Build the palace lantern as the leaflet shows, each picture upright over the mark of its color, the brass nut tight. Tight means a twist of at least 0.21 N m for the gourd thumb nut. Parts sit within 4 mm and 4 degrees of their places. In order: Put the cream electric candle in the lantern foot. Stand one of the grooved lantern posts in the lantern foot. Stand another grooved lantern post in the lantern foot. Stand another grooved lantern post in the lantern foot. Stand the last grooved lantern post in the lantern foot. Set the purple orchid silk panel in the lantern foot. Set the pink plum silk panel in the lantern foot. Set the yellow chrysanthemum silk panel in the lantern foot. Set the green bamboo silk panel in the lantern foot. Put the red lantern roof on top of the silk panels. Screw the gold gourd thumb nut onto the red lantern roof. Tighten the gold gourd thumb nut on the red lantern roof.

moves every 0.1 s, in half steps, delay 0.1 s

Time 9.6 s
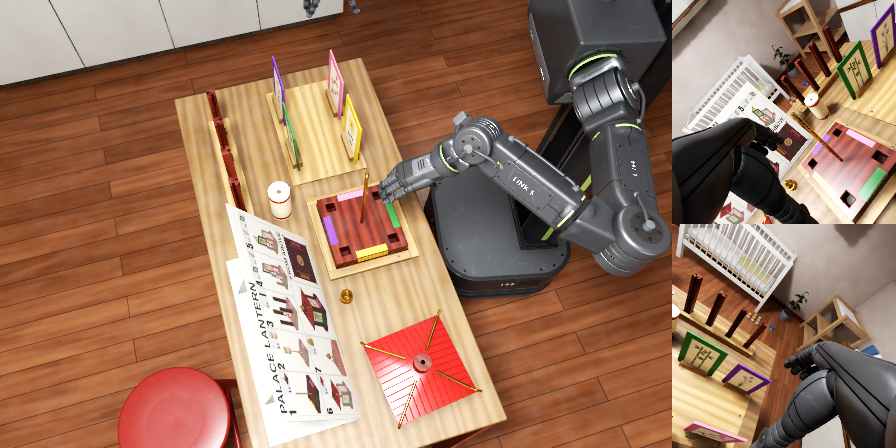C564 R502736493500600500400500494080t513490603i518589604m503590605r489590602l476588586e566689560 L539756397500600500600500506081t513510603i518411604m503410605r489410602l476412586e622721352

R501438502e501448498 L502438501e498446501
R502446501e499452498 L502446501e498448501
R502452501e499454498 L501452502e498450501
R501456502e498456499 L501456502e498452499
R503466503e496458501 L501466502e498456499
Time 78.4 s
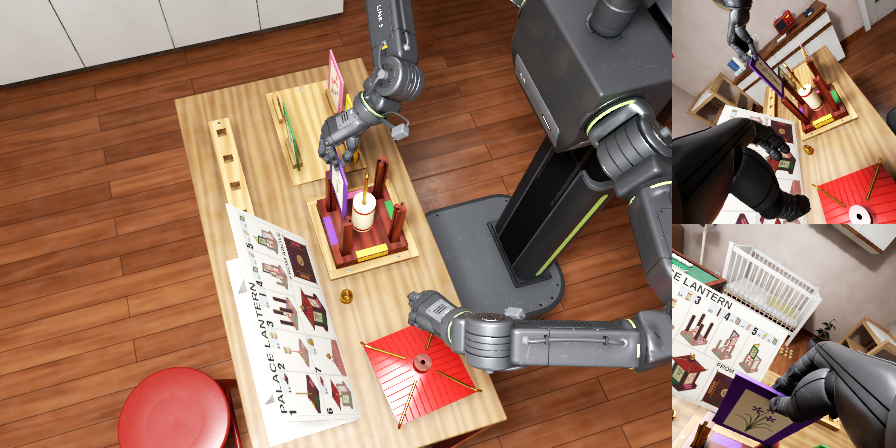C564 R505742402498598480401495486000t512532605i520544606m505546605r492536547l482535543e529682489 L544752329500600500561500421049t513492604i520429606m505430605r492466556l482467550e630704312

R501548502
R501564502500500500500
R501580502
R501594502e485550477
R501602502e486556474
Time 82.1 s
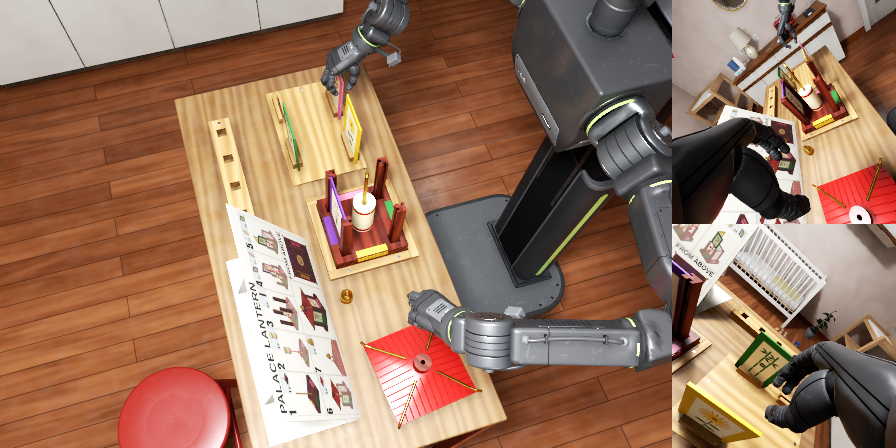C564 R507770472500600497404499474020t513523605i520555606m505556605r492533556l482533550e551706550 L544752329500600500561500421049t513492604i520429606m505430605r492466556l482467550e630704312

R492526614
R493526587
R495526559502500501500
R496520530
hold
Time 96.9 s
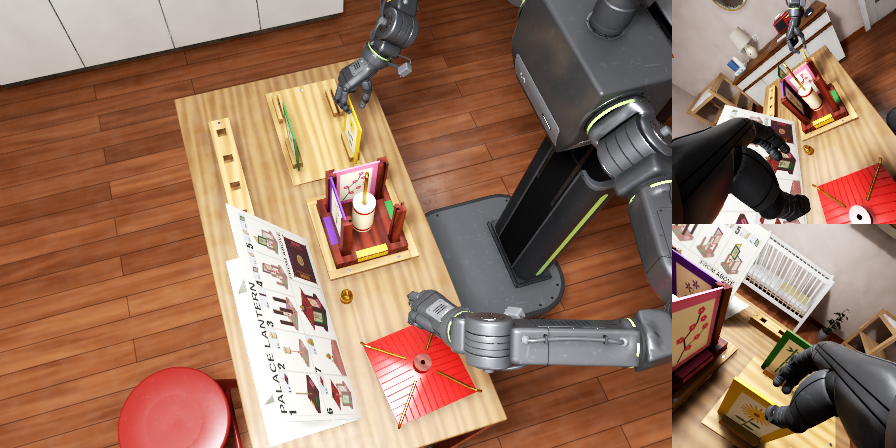C564 R515778462505598483404500473020t512523605i520556606m506556605r492534555l482533550e549712548 L544752329500600500561500421049t513492604i520429606m505430605r492466556l482467550e630704312

hold
hold
R502514501
R502528501
R501536502
R501532502
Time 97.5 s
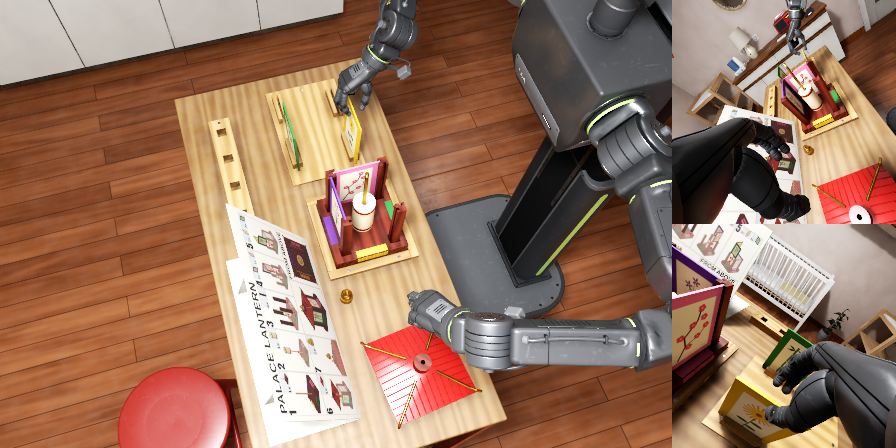C564 R515780462505598483404500472020t512523605i520556606m506556605r492534555l482533550e548713547 L544752329500600500561500421049t513492604i520429606m505430605r492466556l482467550e630704312

R501520502
hold
R504502501
Rt500505500i500496500m500497500
Rt500507500i500494500m500495500
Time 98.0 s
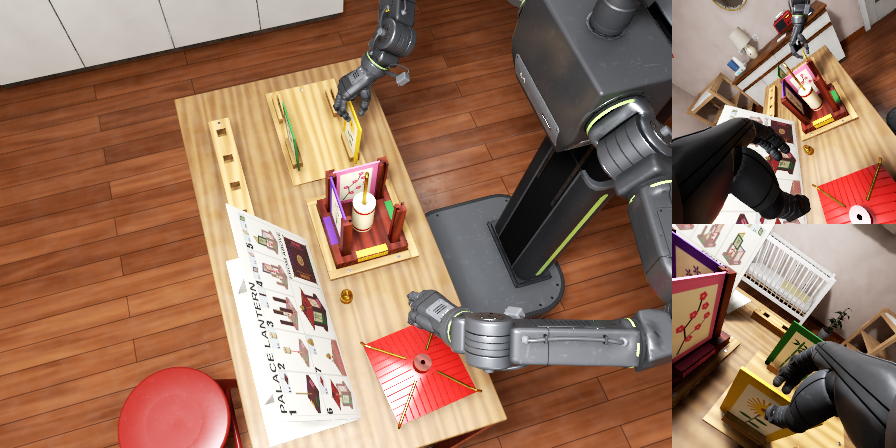C564 R515785462505598483404500473020t512523605i520556606m506556605r492534555l482533550e547715546 L544752329500600500561500421049t513492604i520429606m505430605r492466556l482467550e630704312

Rt500507499i500494499
Rt500506499i500493499m500495500
Rt500505500i500494500m500495500
Rm500495500
Rt500504500i499495500m500495500
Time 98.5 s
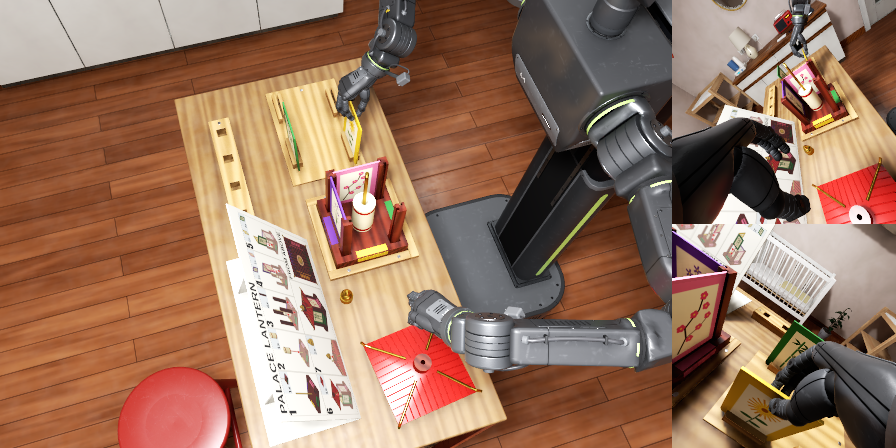C564 R515785462505598483404500472004t512531604i521547605m506549605r492534555l482533550e547715546 L544752329500600500561500421049t513492604i520429606m505430605r492466556l482467550e630704312

Rt500499500i499500500m500495500
Rt501505498i499497499m500499499
Rt501510497i499496498m499498498r500500499l500500499
Rt501513496i499495498m499498498r500500498l501500498
Rt501511496m499497498
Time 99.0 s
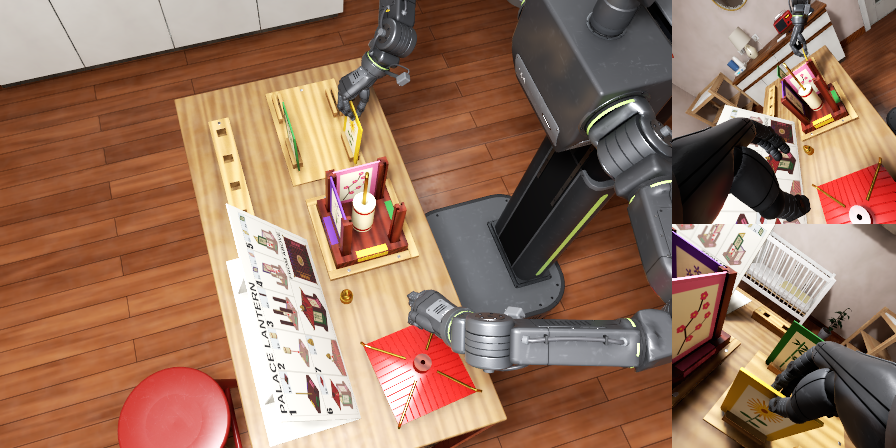C564 R515785462505598483404500473001t512532605i520545606m506546605r492534555l482533550e547715546 L544752329500600500561500421049t513492604i520429606m505430605r492466556l482467550e630704312

Rt501510497m500496498r500500498l501500498
Ri499494498r500500498l500500498
Rt501509497r500500498l500500498
hold
R501496502r500500498l500500498
R502484501
R500466500
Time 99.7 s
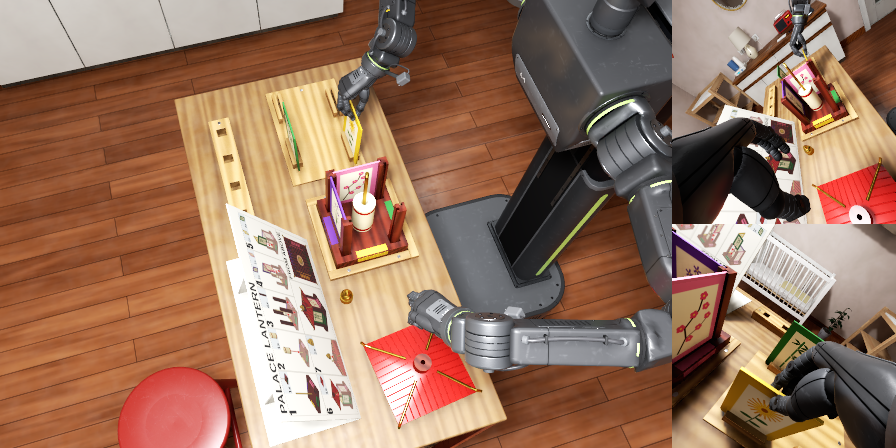C564 R515785462505598483404500473000t512533605i521545606m506546605r492534550l482533545e547715546 L544752329500600500561500421049t513492604i520429606m505430605r492466556l482467550e630704312

R502440494r500501498l500501498
R502416486e497462497 Le498498501
R504398468
R504388453500496500500
R505386443500484500500i498495498r500501499l500501500
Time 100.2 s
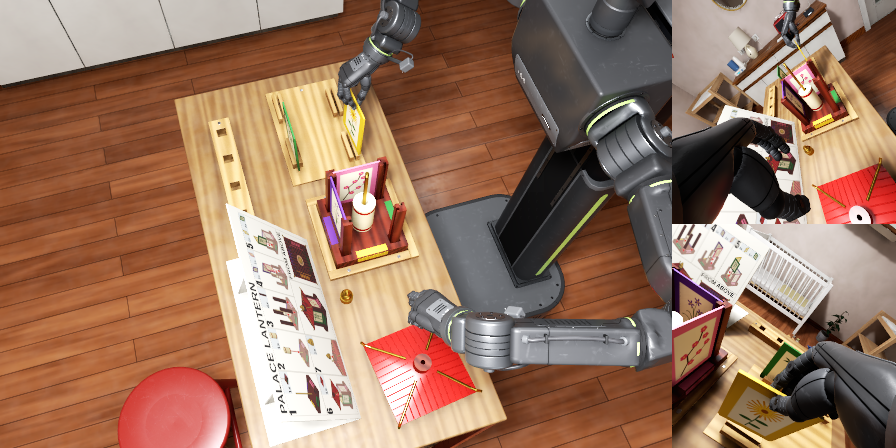C564 R515768458504598483404499473000t512533605i521545606m506546605r492535548l482534543e547709546 L544752329500600500561500421049t513492604i520429606m505430605r492466556l482467550e630704312

R504386437500470500500
R505388433500456500500e480440466
R507390429499446502500e481440462
R507394427498440501500
R509396422498434501500
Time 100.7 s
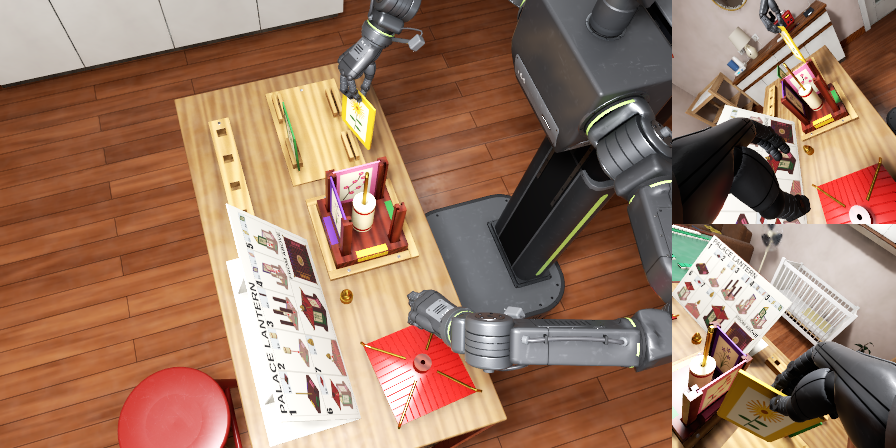C564 R516743443508599486416499446000t512533605i520545606m506546605r492536547l482535543e542696539 L544752329500600500561500421049t513492604i520429606m505430605r492466556l482467550e630704312

R508402417498430501500
R510406409498426501500
R511416404496426501500
R513428396496426501500
R517450389496426499500e454500380
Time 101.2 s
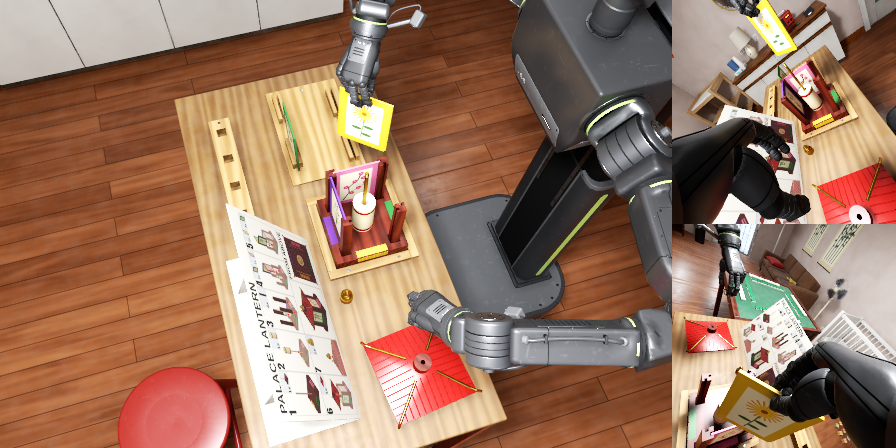C564 R518722423514599492457499410000t512533605i520545606m506546605r492536547l482535543e535688524 L544752329500600500561500421049t513492604i520429606m505430605r492466556l482467550e630704312

R519472381496428499500e457512366
R521508382496432499500e464528364
R521542392496438501500
R518572416496448501500
R514588442496458501500
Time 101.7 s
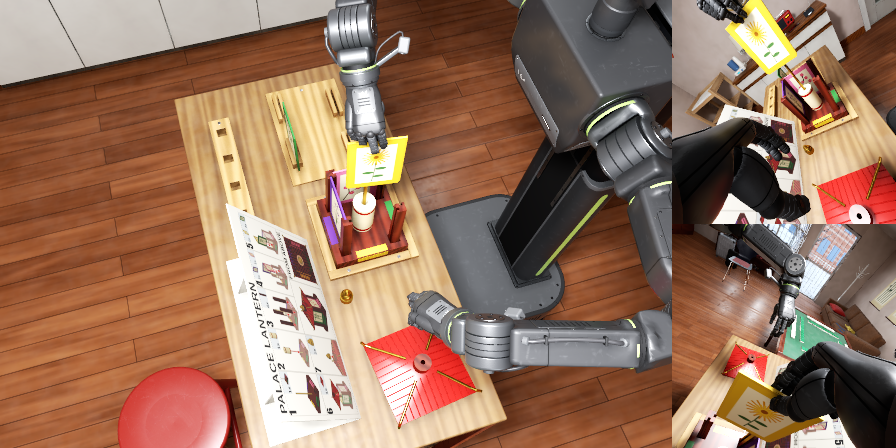C564 R522722397518598499509497400000t512533605i520545606m506546605r492536547l482535543e526691495 L544752329500600500561500421049t513492604i520429606m505430605r492466556l482467550e630704312

R508584469498470501500
R505568489498482501500
R504540499
R503518503
hold
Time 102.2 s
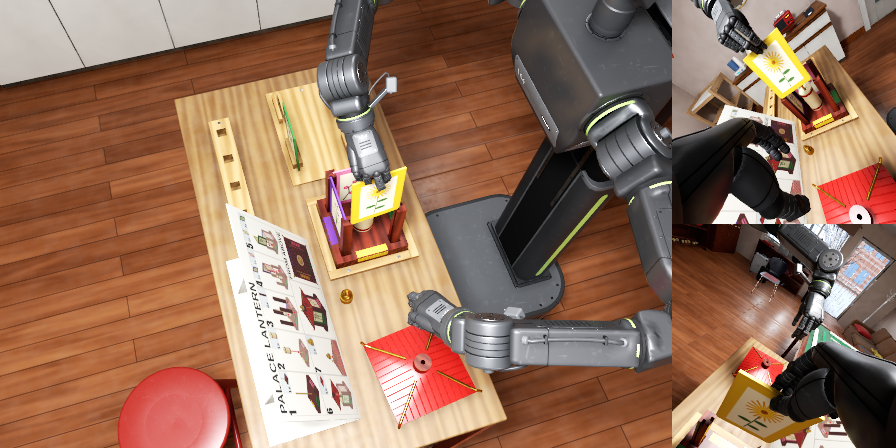C564 R523737391518598500527496404000t512533605i520545606m506546605r492536547l482535543e524703484 L544752329500600500561500420049t513492604i520429606m505430605r492466556l482467550e630704312

hold
hold
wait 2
R501498504e501494498
hold
R501498504
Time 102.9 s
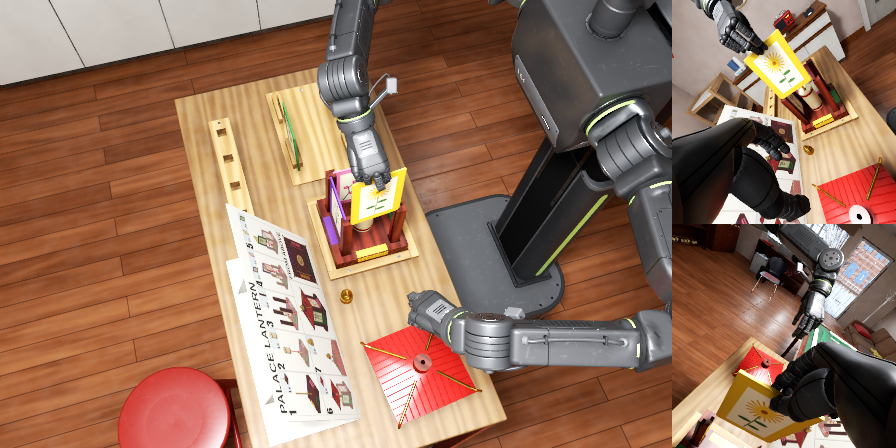C564 R523737391518598500527496404000t512533605i520545606m506546605r492536547l482535543e524703485 L544752329500600500561500421049t513492604i520429606m505430605r492466556l482467550e630704312

hold
hold
R504504507504508499500
R506508510508516500500
R506508508
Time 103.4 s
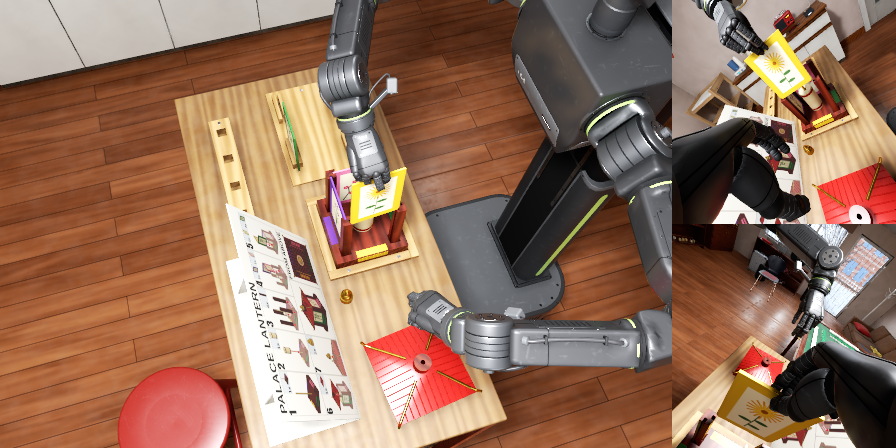C564 R523738391518598501524497403000t512533605i520545606m506546605r492536547l482535543e524703485 L544752329500600500561500421049t513492604i520429606m505430605r492466556l482467550e630703312

R503504505504508501500
hold
hold
Rt500509497i499496499
hold
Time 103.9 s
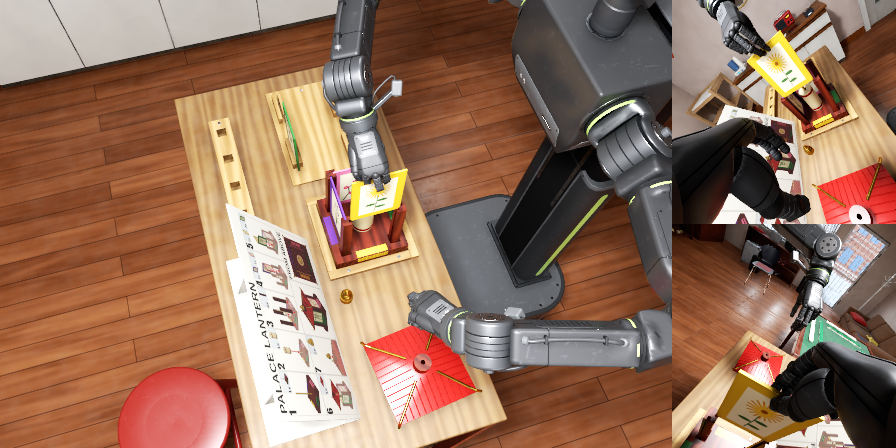C564 R523739392518598503519500402000t512533605i520545606m506546605r492536547l482535543e524701486 L544752329500600500561500421049t513492604i520429606m505430605r492466556l482467550e630703312

hold
hold
hold
R502498501499500498500
R502498501499500496500
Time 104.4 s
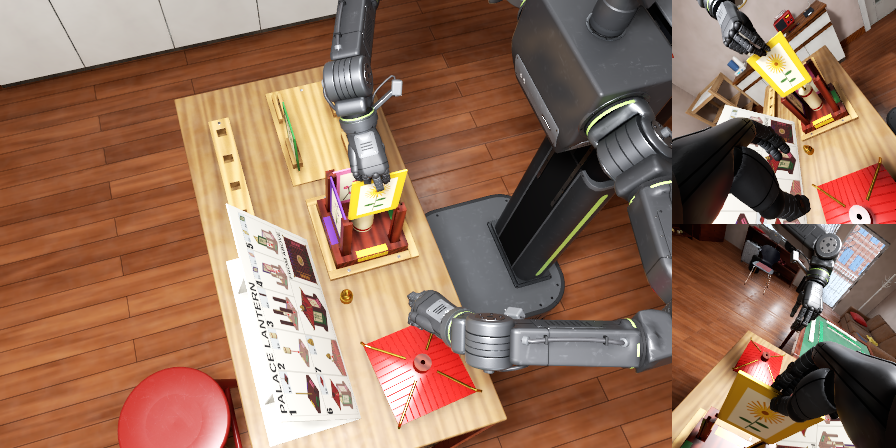C564 R523738392518598503519500402000t512533605i520545606m506546605r492536547l482535543e524701486 L544752329500600500561500421049t513492604i520429606m505430605r492466556l482467550e630703312

R501498502499500496500
hold
hold
hold
R503504503500502500500
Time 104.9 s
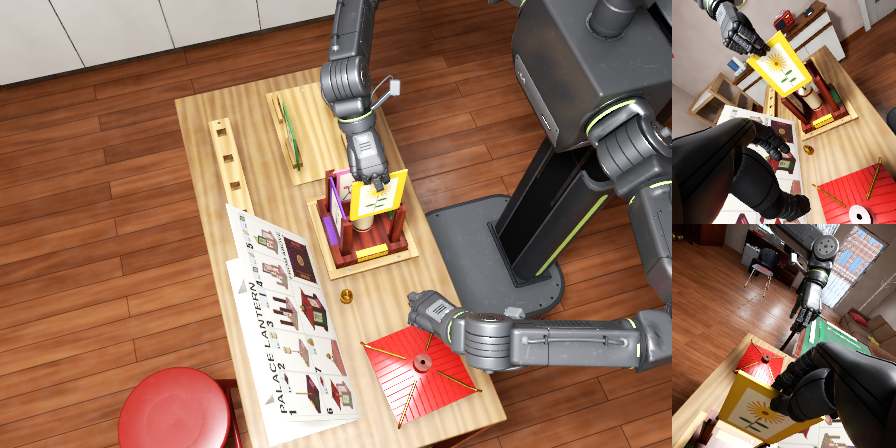C564 R523738392520598503519499402000t512533605i520545606m506546605r492536547l482535543e524702486 L544752329500600500561500421049t513492604i520429606m505430605r492466556l482467550e630703312

R503510505
R501516504
R501516504
R501510502
R503504503
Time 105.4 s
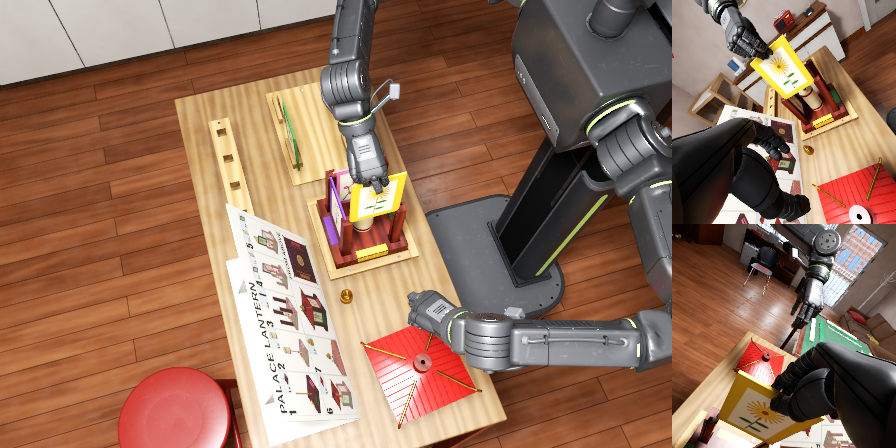C564 R523741392520598503518499402000t512533605i520545606m506546605r492536547l482535543e524703486 L544752329500600500561500421049t513492604i520429606m505430605r492466556l482467550e630703312

hold
hold
hold
R501510502498500499500
R501522502
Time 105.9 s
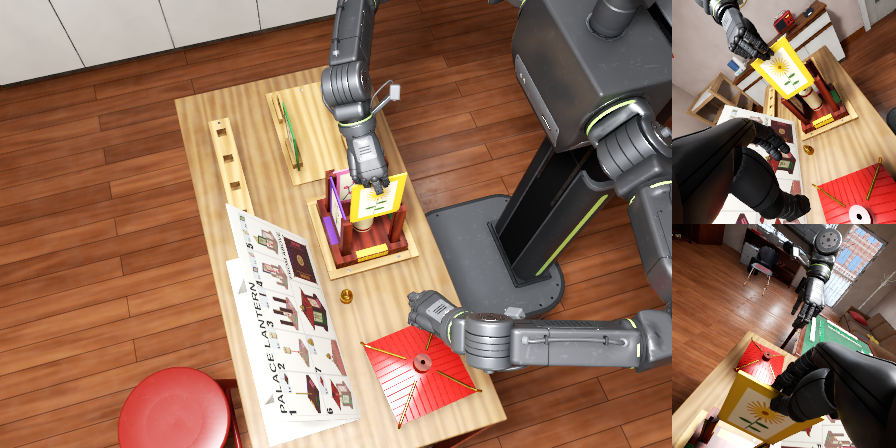C564 R524742392520598503519499402000t512533605i520545606m506546605r492536547l482535543e524704486 L544752329500600500561500421049t513492604i520429606m505430605r492466556l482467550e630703312

R501536502
R501546502e499522498
R501564502t502509497i499495498m499495498e499530498
R501582502e499538498 Le498504499
R501594502e501548498
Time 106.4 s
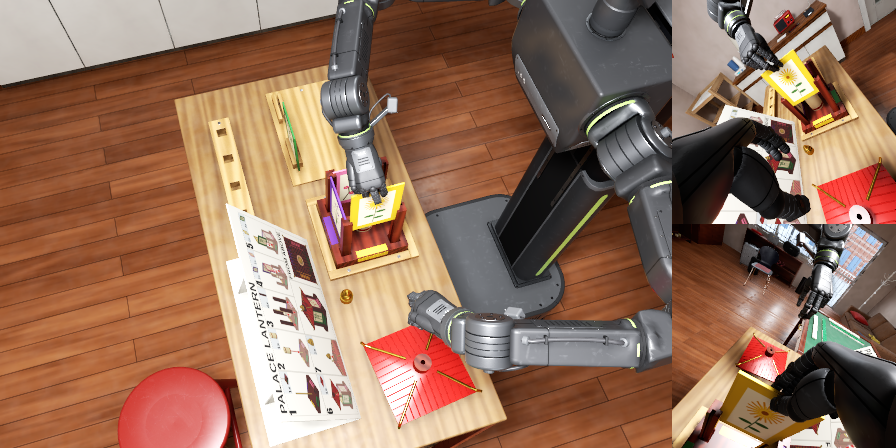C564 R523752392521598502519498402000t512533605i520545606m505546605r492536547l482535543e523708486 L544752329500600500561500421049t513492604i520429606m505430605r492466556l482467550e630703312

R501602504e502554494
R501594504e503554495
R503582503e504544493
R503562503
R503542503
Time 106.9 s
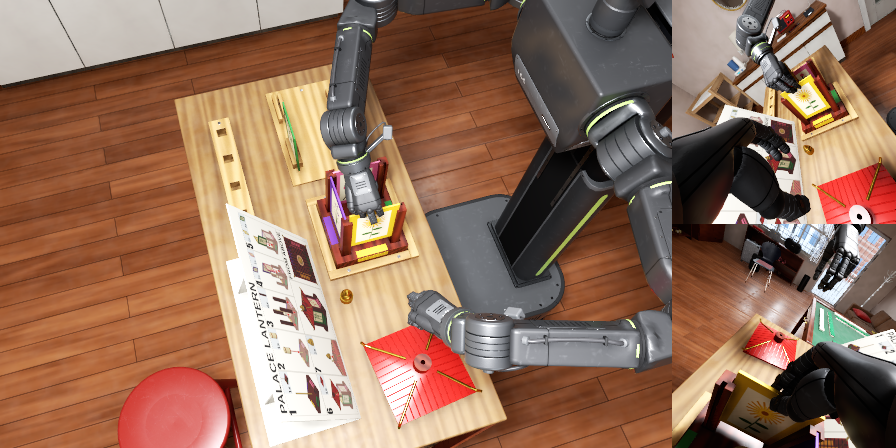C564 R523773392521598502519498402000t512533605i520545606m505546605r492536547l482535543e524719485 L544752329500600500561500421049t513492604i520429606m505430605r492466556l482467550e630704312

R501522502
hold
hold
hold
Rt500505499i500498499m500498499
R501498502t501500500i500499500m500499500
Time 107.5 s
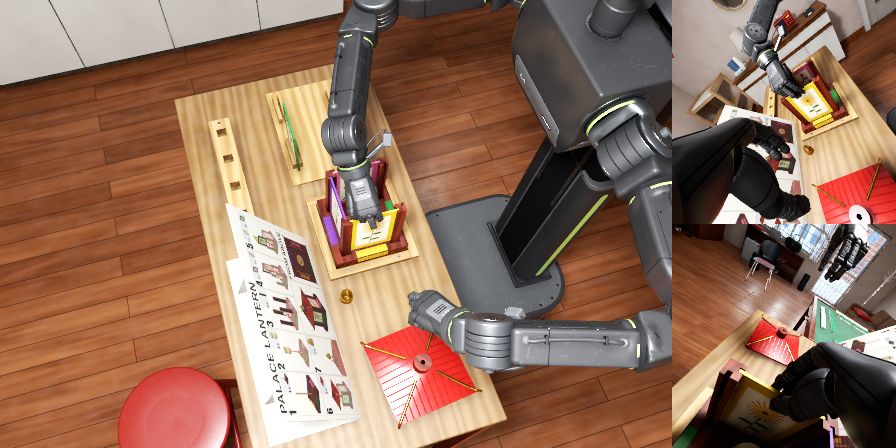C564 R524778392520598502519498402001t512532605i520545606m505546605r492536547l482535543e524722485 L544752329500600500561500421049t513492604i520429606m505430605r492466556l482467550e630704312

R501496502t500499500i500501500m500501500
Rt500499500i500502500m500502500
R501494504t500498500i500503500m500503500
R501490502t500497500i500503500m500503500
R501476502t500495500i499506500m500505500r500500501l500499502
R497462503500502500500t500499500i500502500m500500499r500497503l501498503
R474452512499510502500t500495500i500506500m500505500r500498505l501498505
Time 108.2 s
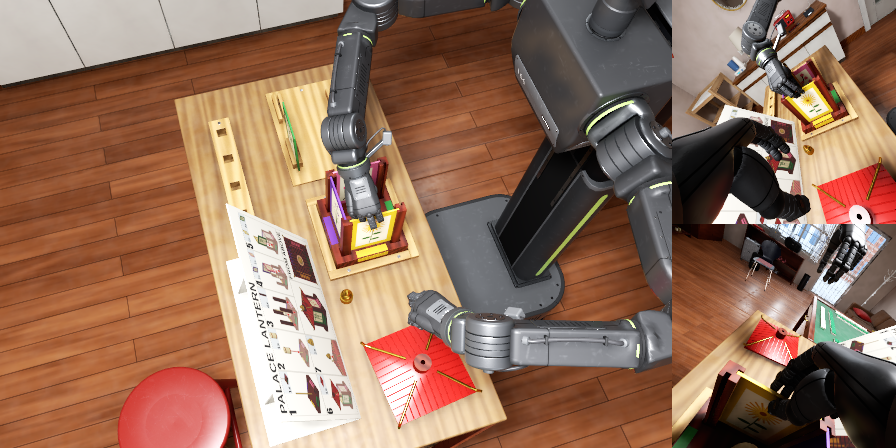C564 R523776392520598502519498402009t512528605i520549606m505551605r492536548l482535543e524721485 L544752329500600500561500421049t513492604i520429606m505430605r492466556l482467550e630704312

R446450523499522502500r500499503
R424456544501536504500r500500502l500500503
R413462564500546506500t501498499r500500502e499458564
R416470583502556509500e504452580
R421476593502562509500r500500502l500500501e509448583
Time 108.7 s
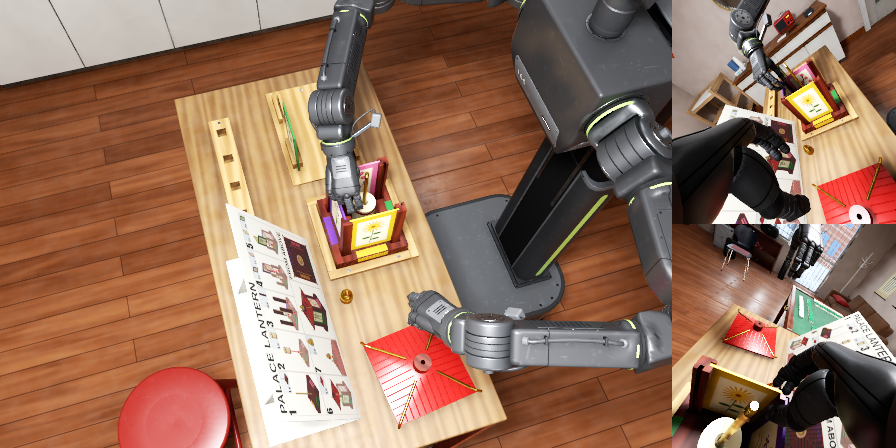C564 R511766398518598498499499400019t512524605i520555606m505555605r492534553l482533549e523715493 L544752329500600500561500421049t513492604i520429606m505430605r492466556l482467550e630704312

R430486599504568509500r500500502
R435492603504570509500
R441498604506570510500
R445502605506570508500
R446508608508572508500
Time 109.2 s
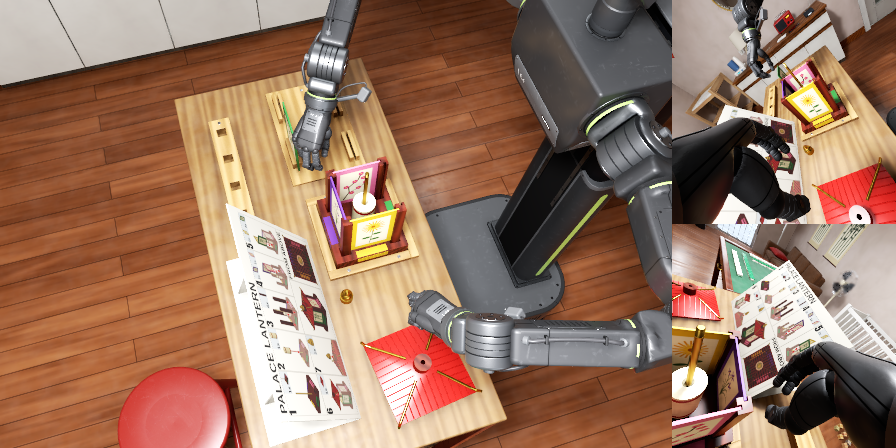C564 R494763420509599494449499414020t513523604i520555606m505555605r492534555l482533550e527704512 L544752329500600500561500421049t513492604i520429606m505430605r492466556l482467550e630705312

R448514610509570506500
R452522611509566506500e518500542
R456530610509562505500
R460540601510554503500
R468552589508544502500
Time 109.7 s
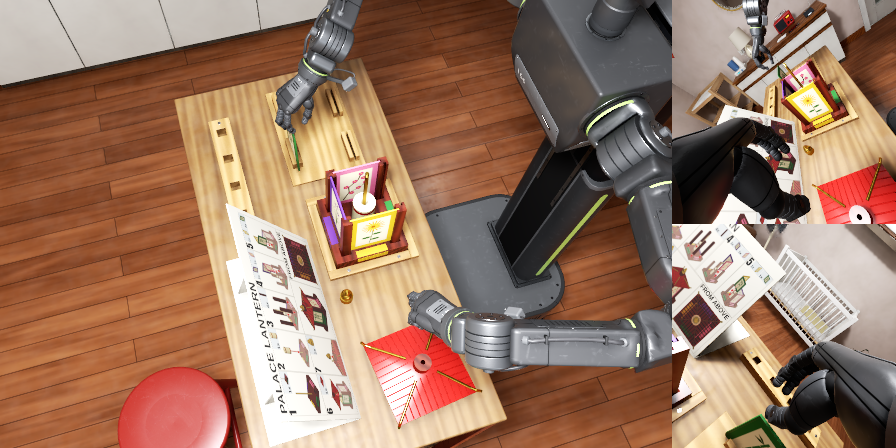C564 R482767444501600496413499451020t513523604i520555606m505555605r492534555l482533550e532702524 L544752329500600500561500421049t513492604i520429606m505430605r492466556l482467550e630704312

R478554560506530502500
R489552534504518501500
R496534514
hold
hold
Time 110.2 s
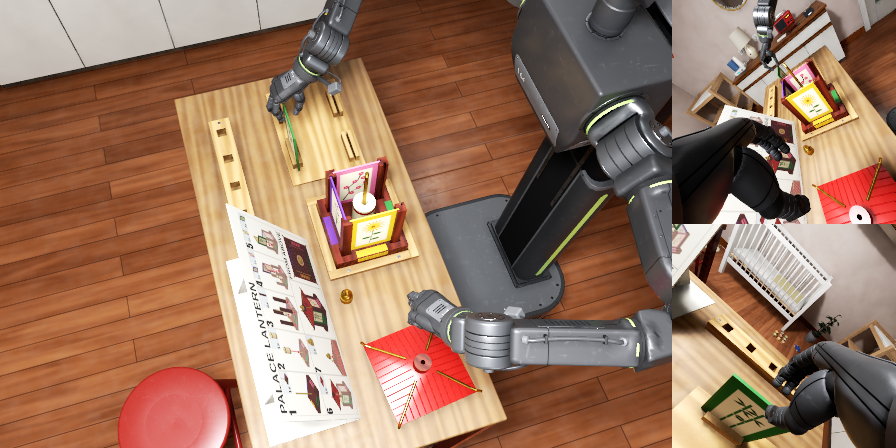C564 R477778457500600500404500472020t513523604i520555606m505555605r492534555l482533550e533708527 L544752329500600500561500421049t513492604i520429606m505430605r492466556l482467550e630704312

hold
hold
hold
R502500501
hold
hold
R502498501
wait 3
R504514501
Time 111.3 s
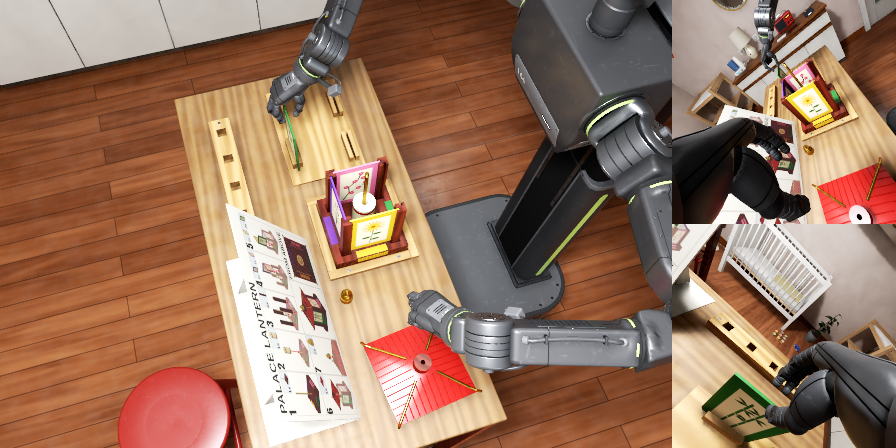C564 R477778456500600500404500472020t513523604i520555606m505555605r492534555l482533550e533708527 L544752329500600500561500421049t513492604i520429606m505430605r492466556l482467550e630704312

R504530501e496508493
R502536501
R501532502
R501520502
hold
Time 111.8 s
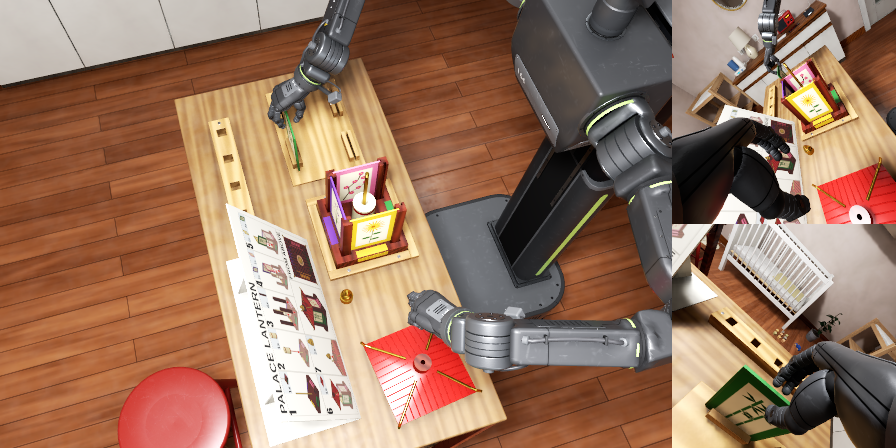C564 R477784456500600500404500472020t513523604i520555606m505555605r492534555l482533550e532710526 L544752329500600500561500421049t513492604i520429606m505430605r492466556l482467550e630704312

hold
Rt500502501i500495500m500497500
Rt500504501i500493500m500495500
Rt500504500i500493499m500495500
Rt500506500i500493500m500494500
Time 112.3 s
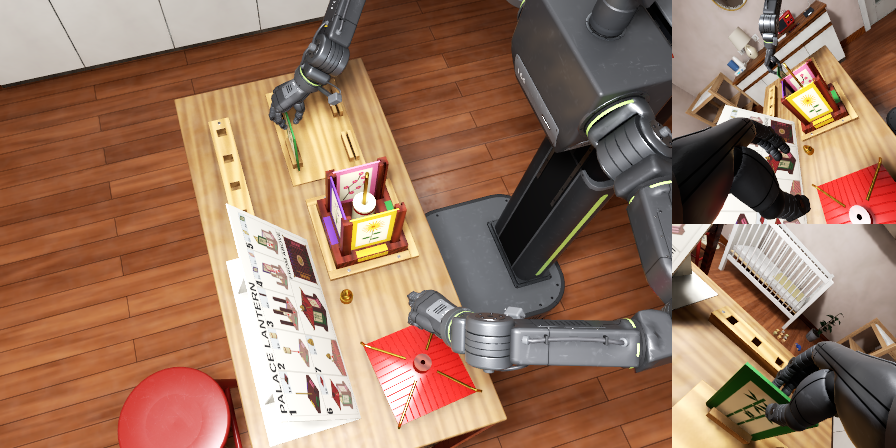C564 R477785456500600500404500472013t513525605i520550606m505552606r492534555l482533550e532711525 L544752329500600500561500421049t513492604i520429606m505430605r492466556l482467550e630704312

Rt500506500i500494500m500495500
Rt500505500i500494500m500494500
Rt500506500m500494500
Rt500504499i499496499m500499499
Rt500509497i498495498m500499498r500500499l500500499
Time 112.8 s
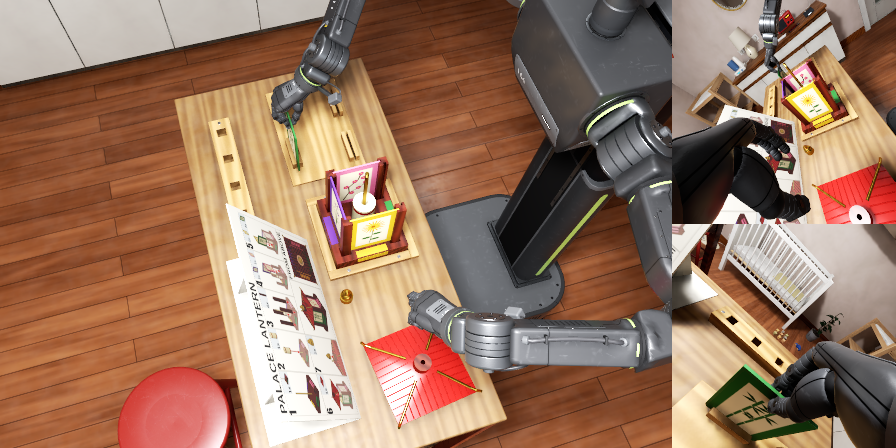C564 R477785456500600500404500472001t513530606i521544606m505544606r492534555l482533550e532711525 L544752329500600500561500421049t513492604i520429606m505430605r492466556l482467550e630704312

Rt501511496i498495498m500498498r500500497l501500498
Rm500497498
Rt501511496i498492497m500495498l501500498
R504496501r500500498l500500498
R502482501
R502464501r500500498l500500498
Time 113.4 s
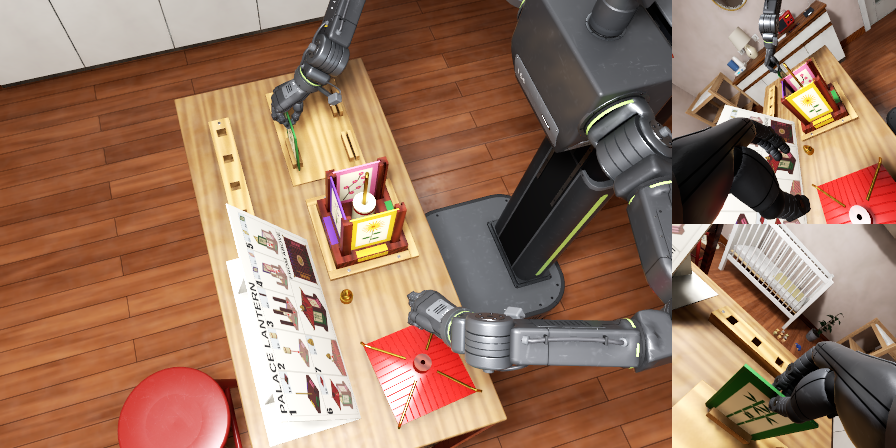C564 R477785456500600500404500472000t513532605i521544606m505544605r492534552l483533547e532711525 L544752329500600500561500421049t513492604i520429606m505430605r492466556l482467550e630704312

R507434498
R518410494m500497499r500500498l500501498
R533392486e511448511
R549388478e510444503
R565390466i498494498m499496498r500501498l500501499e507444496
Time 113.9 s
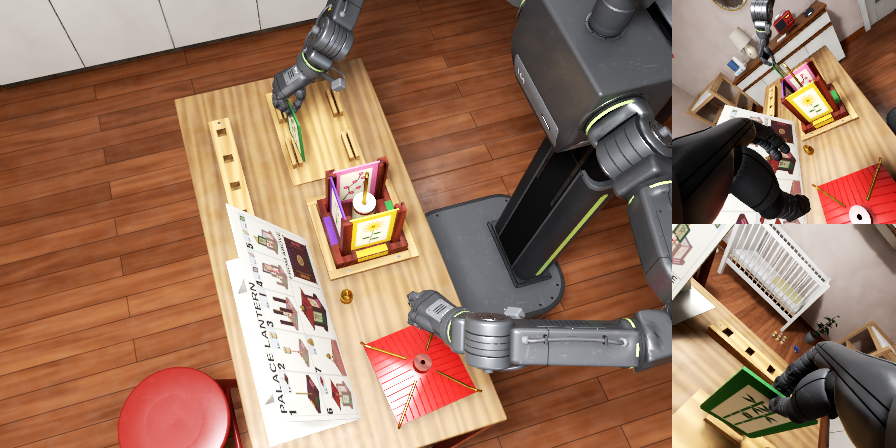C564 R480770455500600500404500472000t512532605i520543606m506545605r492533549l482534544e534704528 L544752329500600500561500420049t513492604i520429606m505430605r492466556l482467550e630704312

R575394458500500500500e506450493
R583402452e502450484
R587408447500500500500e500444471
R590418441499500502500t502511497r499501499l500500499e502424455
R592426434e508400438
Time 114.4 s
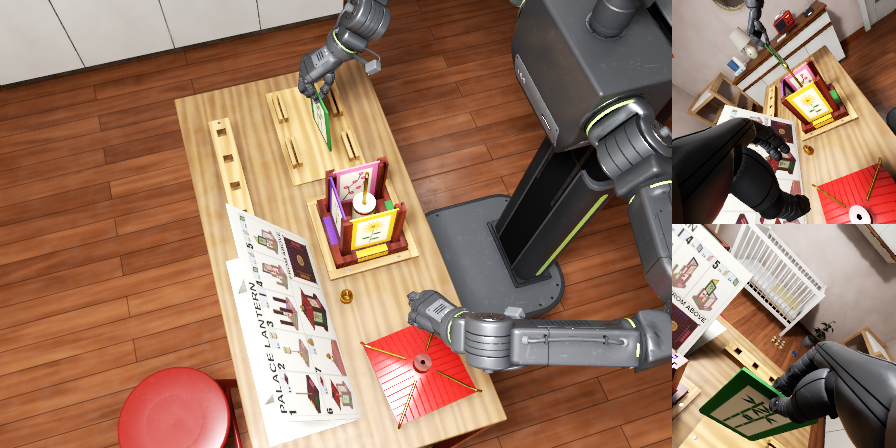C564 R496747445499600499404499472000t512532605i520543606m505545605r492534548l482535543e535692526 L544752329500600500561500421049t513492604i520429606m505430605r492466556l482467550e630704312

R596436426499500502500e517388422
R598446421e523390407
R597462414499500502500e527402393
R594476411e534410383
R588494410t503512496r500501500e529434377
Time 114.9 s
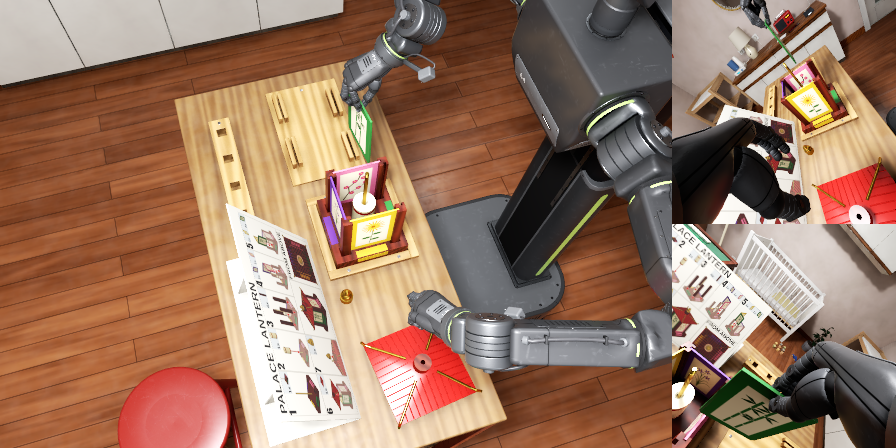C564 R517733428496600499404496472000t512532605i520543606m505545605r491535547l482535542e539669509 L544752329500600500561500420049t513492604i520429606m505430605r492466556l482467550e630704312

R580508416500500500500e521462383
R561522434
R539528456
R519522482
R507510496498500501500
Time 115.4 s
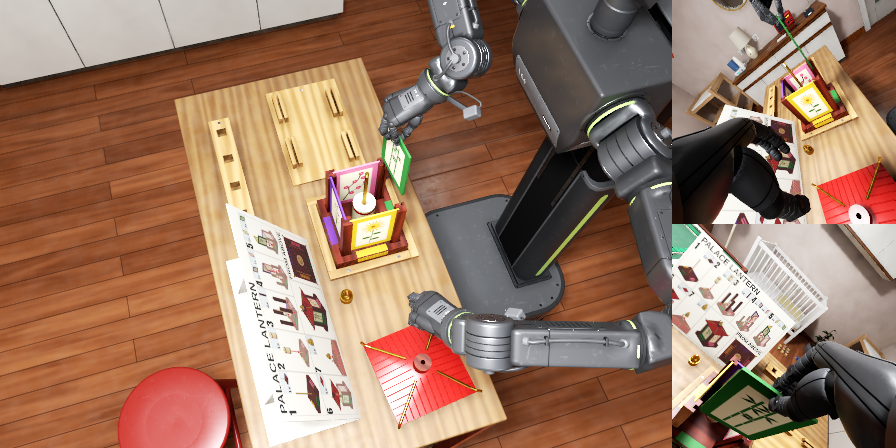C564 R533736411496600500404496473000t513532605i520543606m505545605r491536547l482535542e543661486 L544752329500600500561500421049t513492604i520429606m505430605r492466556l482467550e630704312

hold
hold
hold
R501502502500510500500
R501508504501520502500e516488471
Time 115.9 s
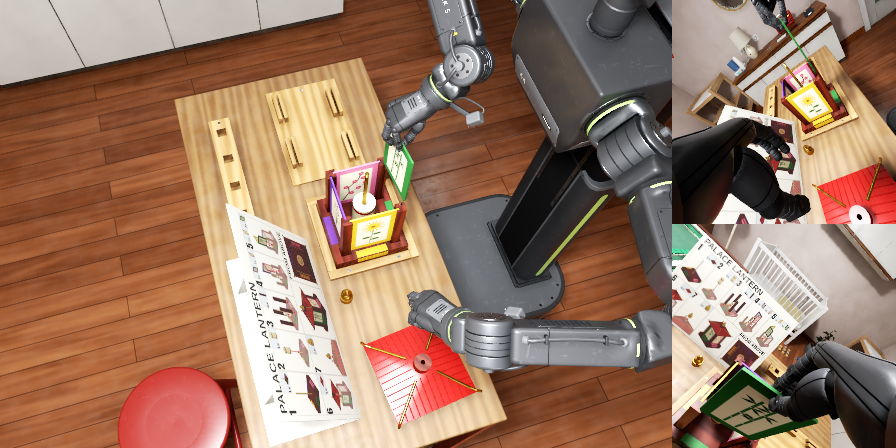C564 R533737410495600499404495473000t513532605i520543606m505545605r491536547l482535542e543661484 L544752329500600500561500420049t513492604i520429606m505430605r492466556l482467550e630704312

R501506504501518502500e518486472
hold
hold
R501500504
hold
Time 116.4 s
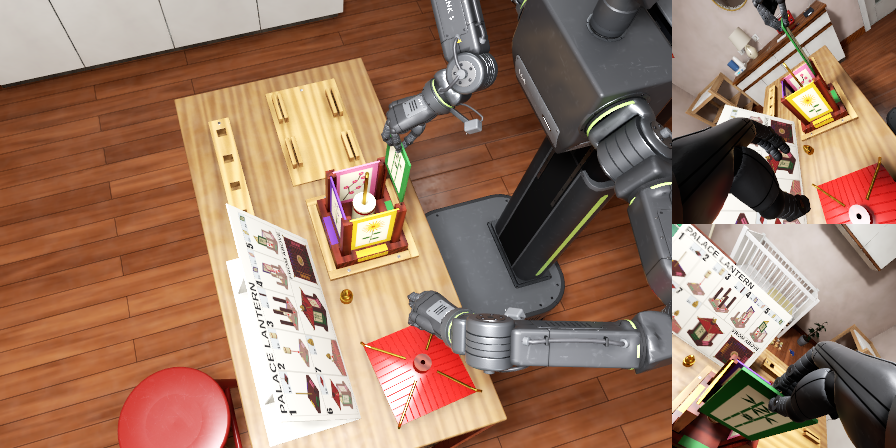C564 R533738410494600500402494482000t513532605i520543606m505545605r491536547l482535542e545659480 L544752329500600500561500421049t513492604i520429606m505430605r492466556l482467550e630704312

hold
hold
R503504503
R503510503
R501516502
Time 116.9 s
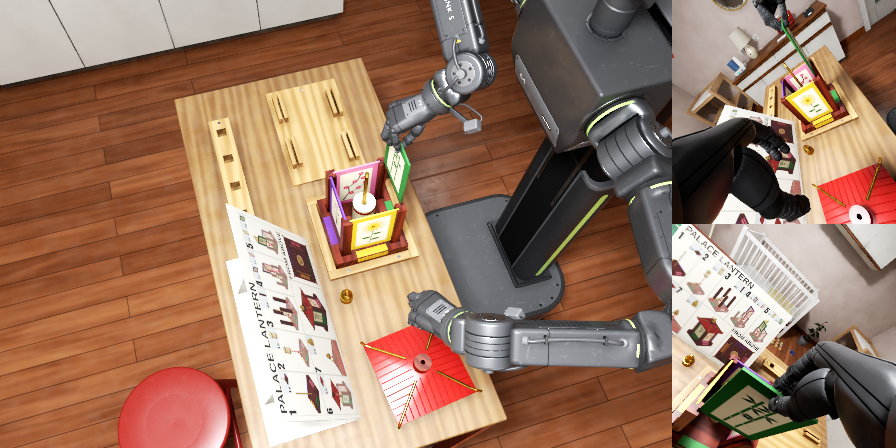C564 R533738410494600500402494482000t513532605i520543606m505545605r491536547l482535542e545659480 L544752329500600500561500421049t513492604i520429606m505430605r492466556l482467550e630704312

R501518502
hold
hold
hold
hold
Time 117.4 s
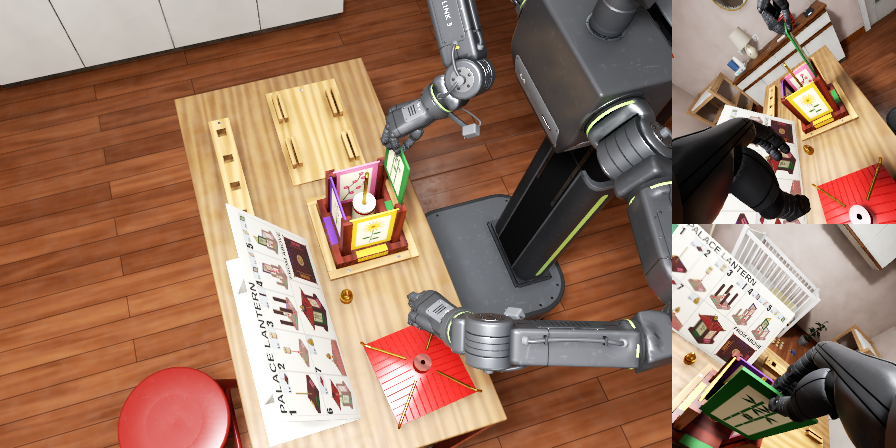C564 R533742410494600500402494482000t513532605i520543606m505545605r491536547l482535542e544661479 L544752329500600500561500421049t513492604i520429606m505430605r492466556l482467550e630704312

hold
R501510504499502502500
R499524504
R501538502
R501548502
R501564502e484530467
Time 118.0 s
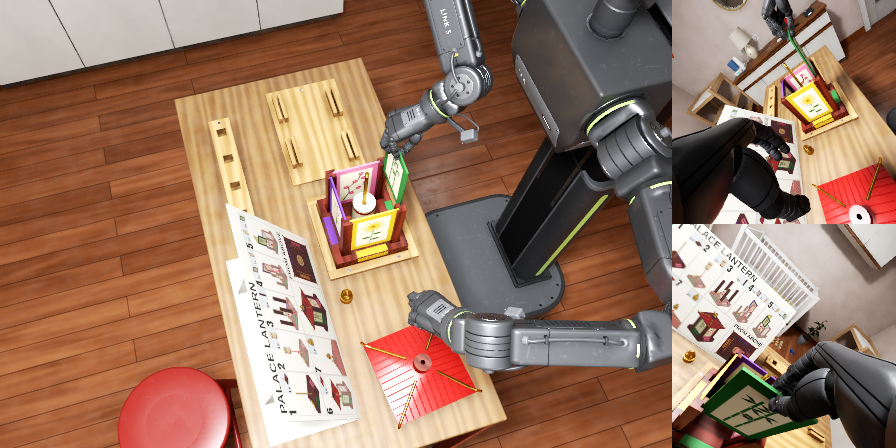C564 R533746410494600500402494482000t513532605i520543606m505545605r491536547l482535542e543662477 L544752329500600500561500421049t513492604i520429606m505430605r492466556l482467550e630704312

R501580502e480540459
R501594502e478552453
R501600502e476562452
R503594503e471570461
R503582503t504512496e464578478
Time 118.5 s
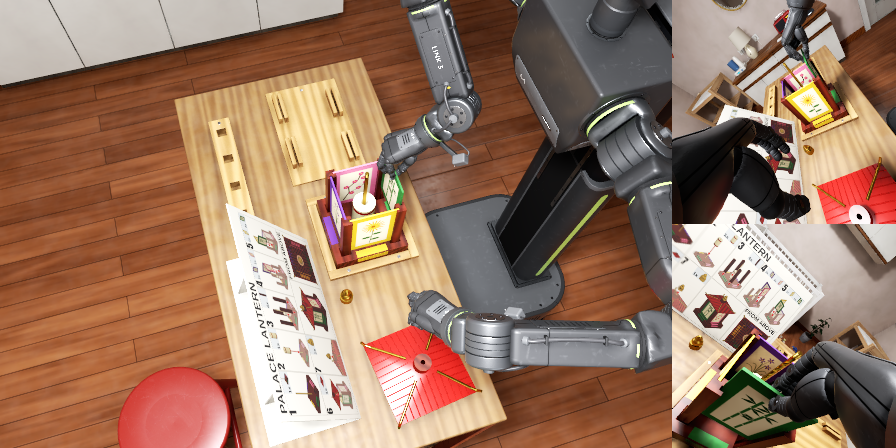C564 R533766410494600500402494482000t513532605i520543606m505545605r491536547l482535542e538672468 L544752329500600500561500421049t513492604i520429606m505430605r492466556l482467550e630704312

R503562505e470566488
R503544505
R501522504
hold
R501500502
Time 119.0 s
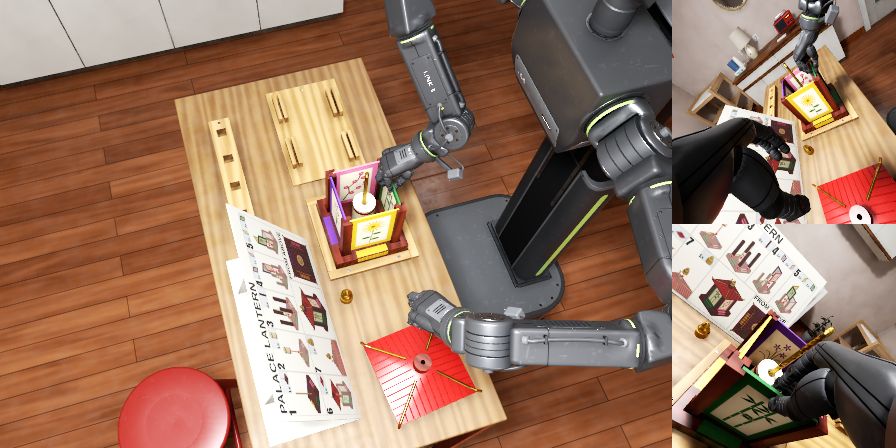C564 R533777410494600500402494482000t513532605i520543606m505545605r491536547l482535542e533684464 L544752329500600500561500421049t513492604i520429606m505430605r492466556l482467550e630704312

hold
R501500502
Rt502509497i499496499m500497499 L501502502t500503500i500498500m500497500
Rt501503499i500499499m500499499 L504516501
R501498502t500499500i500501500m500501500 L505538497t500502500m500498500
Rt500499500 L506564493500498500500
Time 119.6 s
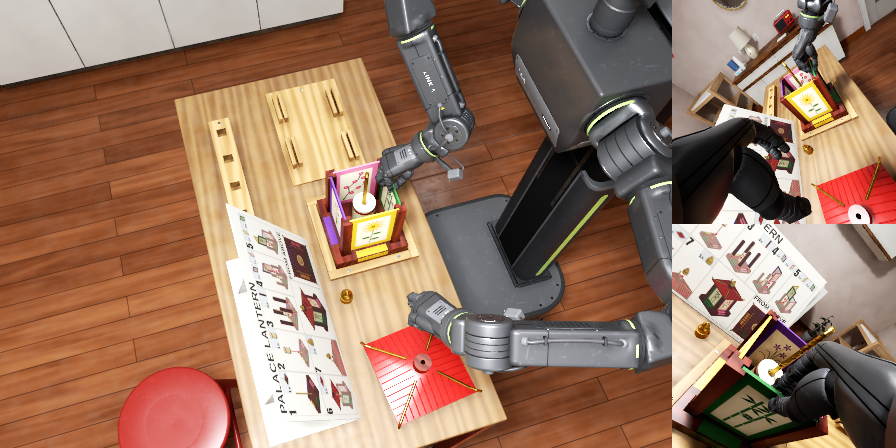C564 R533777410494600500402494482001t513531605i520543606m505545605r491536547l482535542e533685464 L544754329500600500561500421054t513494604i520428606m505427605r492466556l482467550e630704312

R501496502t500499500i500504501m500502500 L508586492500494500500
R501494502t501499500i500505501m500503500 L509600490500488500500
R501490502t501496499i500509500m500506500r500499501l500500501 L511608489499486502500e499532498
R501478502t500495499i499507499m500506500l500499503 L511612489499484502500
R500464508500498500500t499501500i500503499m500499500r500499505l501498505 L511614489499484502500
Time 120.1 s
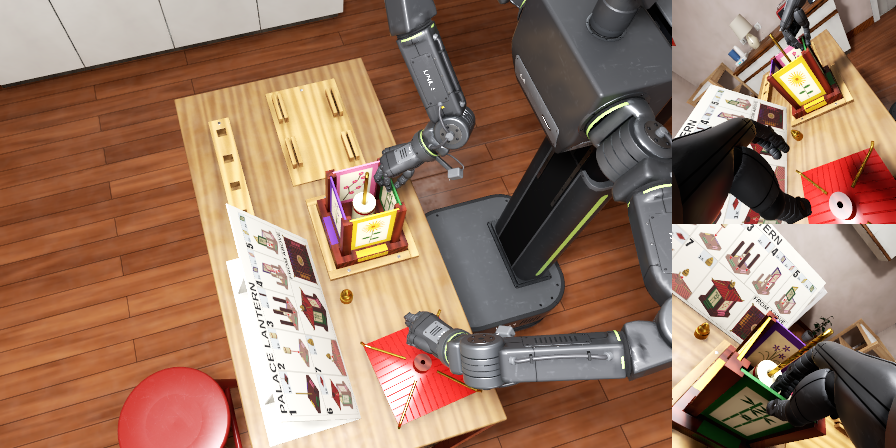C564 R533776410494600500402494483009t513527605i520547606m505550605r492535547l482535543e533684464 L546775326500600500566500425054t513494604i520427606m505427605r492466556l482467550e629709312

R493458533500488500500t499497500i500506500m500503500r500499504l500499503e500462548 L511608490498488501500
R486460567501478498500t500492500i501510500m500508500l500500502 L509600490498492501500
R477462595501464498500t500486500i500515500m500515500r500498503l500500501e482474644 L507580496e477528502
R469462610499452496500t500484500i500517500m500517500r500499503l501500501e486496693 L504558499
R461462614501442496500t500489500r500500502l501500501e501522728 L503532503
